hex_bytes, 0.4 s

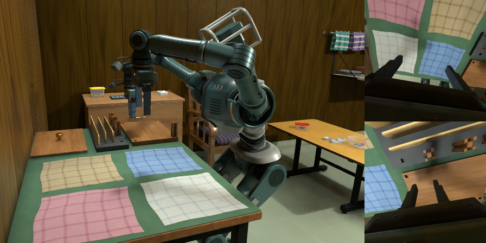R -224 334 1341, 1 100 0, -36 1 93, 40. L -124 212 949, 0 100 0, -34 0 94, 110. Base. Camera 458, 0 26 97, 100 -2 0

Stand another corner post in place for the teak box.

A8390A8317F57FF7FFA1C800800800800800800000800800800
